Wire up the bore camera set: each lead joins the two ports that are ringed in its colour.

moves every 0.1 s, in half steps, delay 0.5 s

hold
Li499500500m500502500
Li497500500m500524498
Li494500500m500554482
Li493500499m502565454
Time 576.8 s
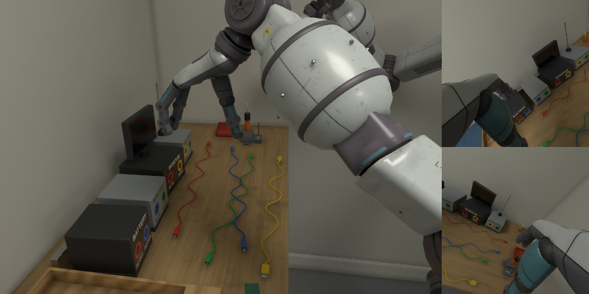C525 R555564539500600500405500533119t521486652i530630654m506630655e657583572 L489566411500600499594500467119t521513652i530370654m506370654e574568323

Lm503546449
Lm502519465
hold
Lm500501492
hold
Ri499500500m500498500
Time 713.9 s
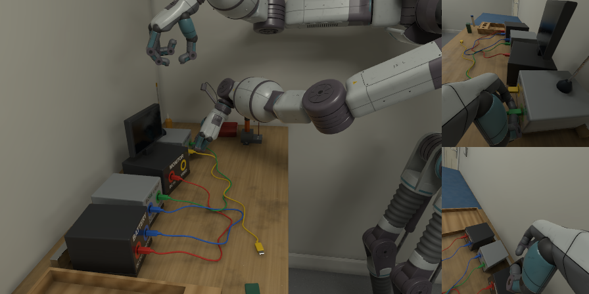C525 R469547472501600500407501463011t524536634i526580635m509554592e544528579 L472639541445581520505479598000t523456633i527431634m509445584e571577469

hold
hold
L496504499500500500500
hold
hold
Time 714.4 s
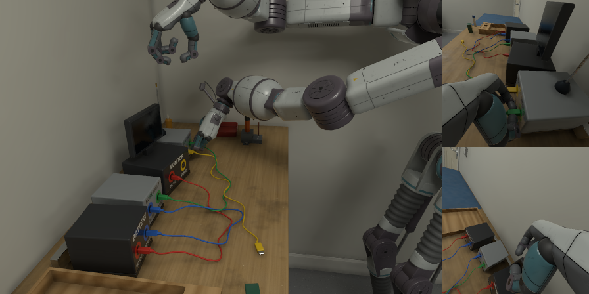C525 R470546472501600500407501463011t524536634i526580635m509554592e544527579 L471639542444581519504480598000t520455632i527430635m509444579e571576472

hold
L500500500500500500500
hold
hold
hold
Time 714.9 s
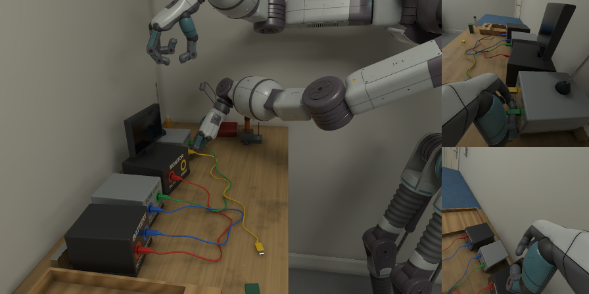C525 R469547472501600500407501463011t524536634i526580635m509554592e544527579 L471639541444581518503480598000t520455632i528431635m509444578e571576472

L500500500500500500500
hold
hold
hold
hold
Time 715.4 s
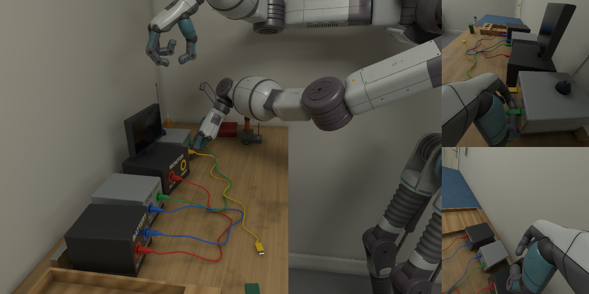C525 R469547472502600500407501463011t524536634i526580635m509554592e544528579 L471639541443581518502480598000t521455633i528431635m509444578e571577472

Lt506479488i503520487m500500501
Lt505489494i501509494m500501506
Lt503501499i499497499m500500507
Lt503505500i498492500m500502510
Lt503506501i498492500m499501511
Lt502505501m499499511
Lt500502501i499496501m499499507
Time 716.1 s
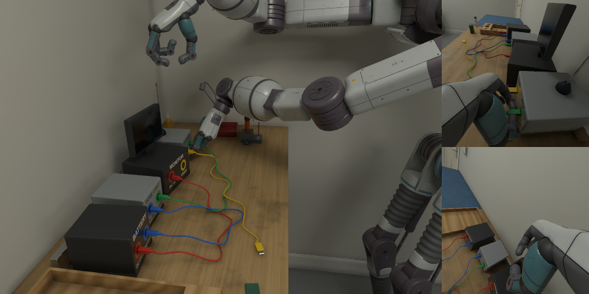C525 R469547472501600500407501463011t524536634i526580635m509554592e544528579 L471639541443581517502481598000t521455633i528431635m509444579e572577472

Li500500501m500498506
L493506496500502500500i500502500m500498505
L487508494502506499500t500499500e493494488
L485508494502506499500m500497504e490490485
L485508494e490488491
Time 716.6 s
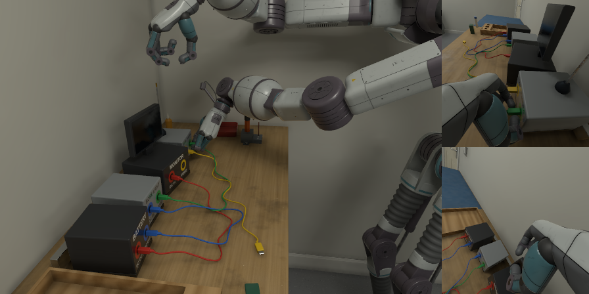C525 R469547472501600500407501463011t524536634i526580635m509554592e544528579 L471638542443581517502481598007t525461633i526421635m508447592e572576472

L491508495501502498500e492492492
L497504495e493498486
L506498493e496506478
L515494492e498510470
L521492491e499510473
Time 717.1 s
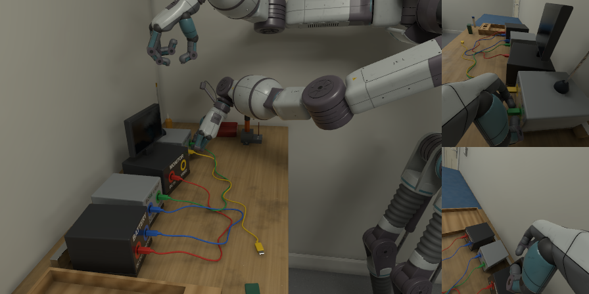C525 R470546472501600500407501463011t524536634i526580635m509554592e544528579 L471638542444581519505480598006t524461634i526423635m509446593e570575471

L520492495
L513494497m500500498
Lm500501497
hold
Lm500501498
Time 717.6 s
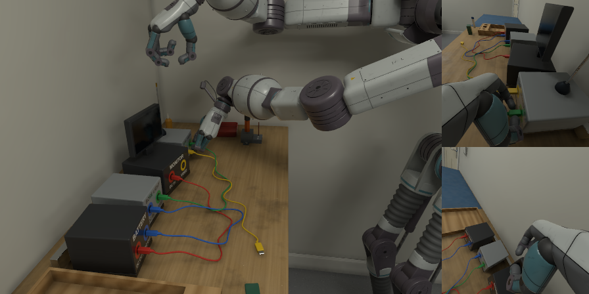C525 R469547472502600500407502463011t524536634i526580635m509554592e544528579 L473638540445581519505480598007t524461634i526423635m508444597e569576465

hold
L510492494t500503500i500497500
L525478486
L538470465
L548472438e494516407
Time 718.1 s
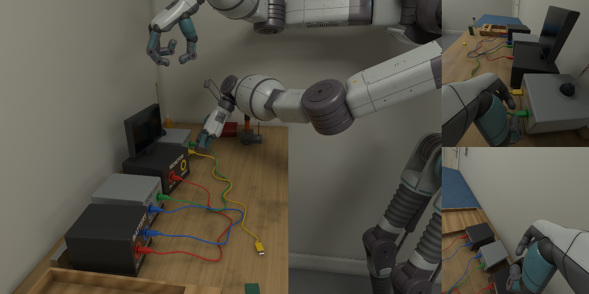C525 R469547472501600500407501463011t524536634i526580635m509554592e544527579 L475637540445581520505480598006t524461634i526423635m508445594e569576464

L550476416e497518389
L544476404e502516385
L538476398e506512386
L532476397e509506389
L528478396e515502392
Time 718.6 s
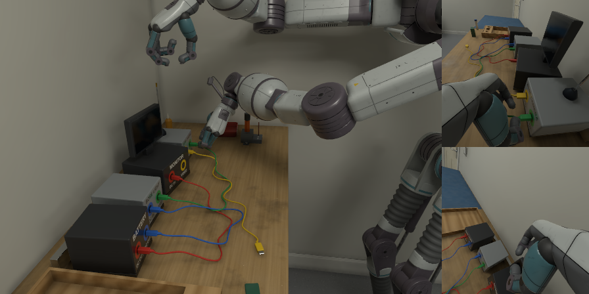C525 R469547472501600500407501463011t524536634i526580635m509554592e544528579 L481632535445581520505480598010t524463634i526420635m509445593e568579452

L526476395e518498393
L525476393e520494394
L525476393e524492395
L523476392e528490398
L520474394e531486399
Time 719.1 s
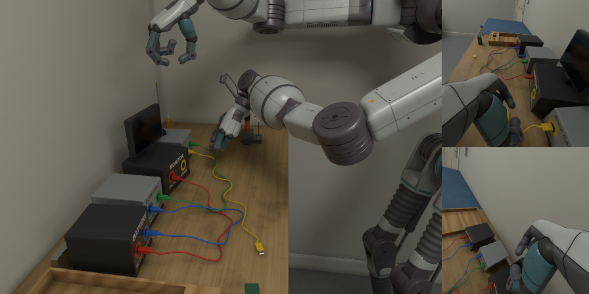C525 R469547472501600500407501463011t524536634i526580635m509554592e544528579 L492625508445581520506480598010t524463634i526420635m509445593e570581423

L520476394e535484402
L520476394e539482403
L520474394500500500500e543478404
L522474394e546476407
L520474394e549474410
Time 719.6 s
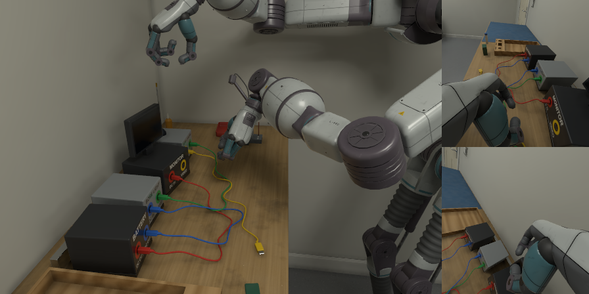C525 R469547472501600500407501463011t524536634i526580635m509554592e544527579 L499618480445581520506479598010t524463634i526420635m509445593e576579396

L520474394e554472413
L520474396e558470416
L520474396e561466419
L522476396e565464420
L520472394e568462423
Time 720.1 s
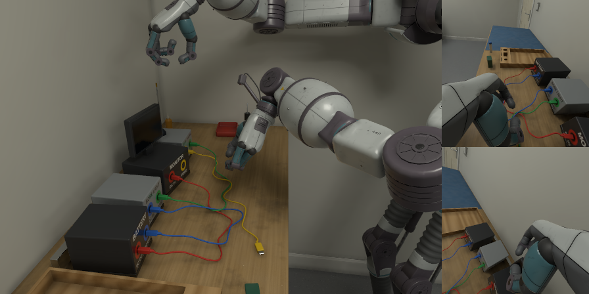C525 R469547472501600500407501463011t524536634i526580635m509554592e544528579 L504611453445581520506479598010t524463634i526420635m509445593e588573371

L520470394e569460428
L522472396e573458431
L520472396e575456435
L520470396e578454440
L522468396e581452445
